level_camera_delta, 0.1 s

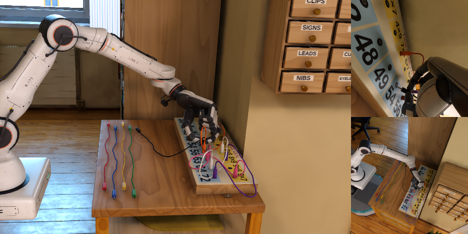R 129 598 1350, 10 70 -71, 99 0 14, 0, tips 25 54 154, 28 79 157, 9 64 89, -15 61 80, -31 60 72. Base. Camera 1438, 2 35 94, 100 -5 0

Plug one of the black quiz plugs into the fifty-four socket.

R499502500500500500500t503513494i501488493m500500501r500500499l501500500
